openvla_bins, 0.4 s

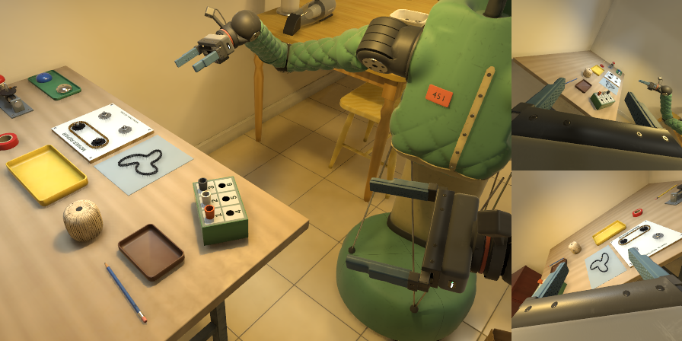R -184 -289 1130, -75 60 -28, -54 -30 79, 110. L 146 67 537, -89 -16 43, 39 -77 51, 110. Camera 699, 0 -78 -63

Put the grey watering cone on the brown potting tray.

132 141 119 135 125 123 255 128 128 128 128 128 128 255
